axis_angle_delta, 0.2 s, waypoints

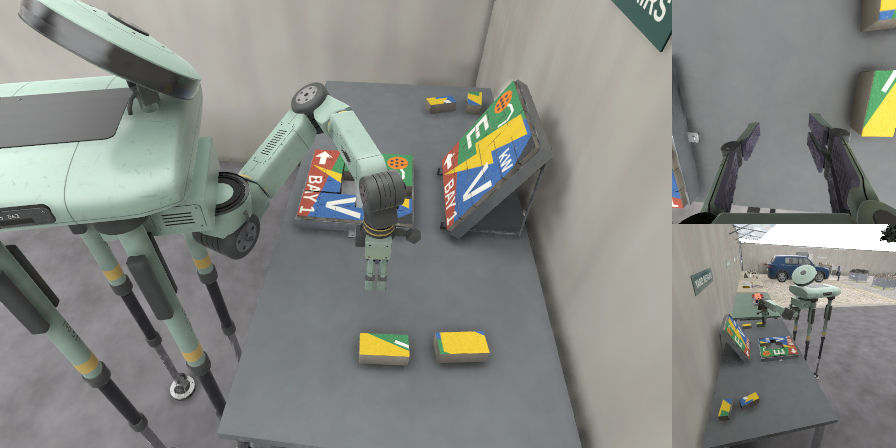R 544 -91 96, 1 4 -100, -21 -98 -4, 61. Base. Camera 387 -690 858, 8 70 -71, 99 -13 -2

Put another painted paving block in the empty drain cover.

position: -0.5 -11.0 0.0; rotation: 0.78 -0.21 -0.59 1.0
base: 0.0 0.0 0.0
